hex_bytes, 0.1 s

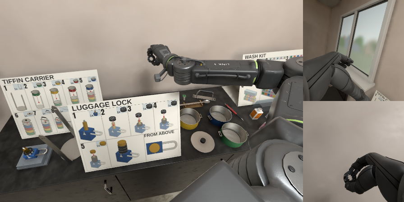R 2 304 548, -35 67 66, -31 -74 59, 25, tips 12 20 104, 20 58 105, 5 58 105, -8 36 47, -18 35 43. L -456 -5 -26, -9 46 88, 94 34 -8, 81, tips 13 10 103, 18 -89 104, 3 -89 105, -11 -90 102, -24 -88 86. Base. Head -32 46. Camera 634, 0 72 69, 100 0 0

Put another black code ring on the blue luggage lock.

800800800800800800DE080080080080080080080080080080080080080080080080080080080080080000080080080080080080080080080080080080080080080082393C7D6800800
